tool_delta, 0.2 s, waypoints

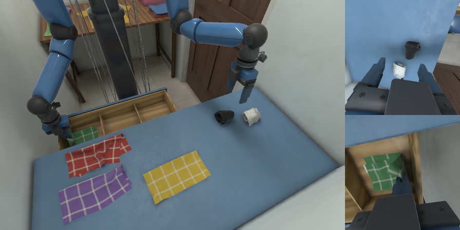R -493 726 418, 0 100 0, -91 0 -41, 2. L 272 487 485, 4 99 -13, -34 14 93, 79. Base. Camera 1444, 2 79 61, 100 -2 0

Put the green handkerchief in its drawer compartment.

R499504504500500500498 L500500500 B500500500
